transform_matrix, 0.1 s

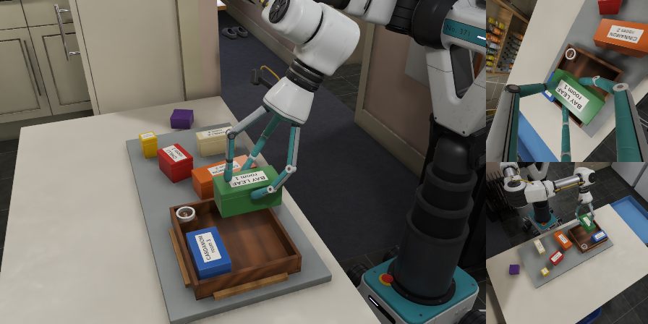R 606 -13 164, 50 -9 -86, -84 15 -51, 55, tips 0 -28 198, 34 15 199, -33 15 199. Base. Camera 920 570 645, -40 -73 -55, -88 48 -1
matrix: -0.180 -0.845 0.504 0.606 -0.984 0.153 -0.094 -0.013 0.002 -0.513 -0.858 0.164; gripper: 0.055; thumb: 0.000 -0.028 0.198; index: 0.034 0.015 0.199; middle: -0.033 0.015 0.199
base: 0.000 0.000 0.000

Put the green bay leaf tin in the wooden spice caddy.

matrix: -0.177 -0.842 0.509 0.617 -0.984 0.153 -0.089 0.032 -0.003 -0.517 -0.856 0.158; gripper: 0.040; index: 0.022 0.013 0.197; middle: -0.021 0.012 0.197
